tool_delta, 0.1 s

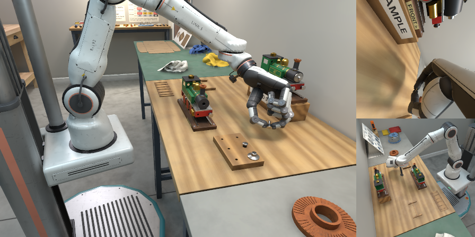R 286 360 593, -12 72 -68, 98 -2 -20, 1, tips 24 49 154, 26 80 157, 9 63 94, -14 59 84, -30 57 76. Base. Camera 1260, 0 48 88, 100 -1 0

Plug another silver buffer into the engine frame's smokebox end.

R509513515501483504499t500503499i500497499m500500500r500500500l501500500 B500500500
